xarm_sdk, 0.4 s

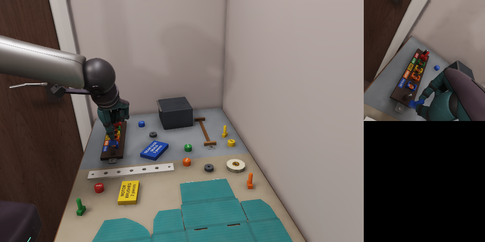R 279 360 100, -1 1 -100, -24 97 1, 0, tips 15 35 124, 16 55 126, 7 45 63, -10 43 56, -22 42 51. Base. Camera 605 -289 483, -16 88 -45, 99 17 -3
arm.set_servo_cartesian([278.6, 359.6, 99.7, 179.2, -0.2, -166.1])
arm.set_gripper_position(0)
arm.move_thumb(15.0, 35.3, 124.0)
arm.move_index(16.3, 54.8, 125.6)
arm.move_middle(6.8, 44.7, 63.2)
arm.move_ring(-10.4, 43.2, 55.6)
arm.move_little(-22.0, 42.0, 50.9)
base.move(0.0, 0.0, 0.0)

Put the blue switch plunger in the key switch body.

arm.set_servo_cartesian([251.6, 414.2, 72.1, 178.6, 0.1, -165.5])
arm.move_thumb(16.1, 45.0, 120.9)
arm.move_index(17.6, 43.9, 121.6)
arm.move_middle(6.8, 44.4, 63.2)
arm.move_ring(-10.7, 43.7, 55.3)
arm.move_little(-21.5, 41.3, 51.0)
base.move(-0.1, 0.1, 0.0)
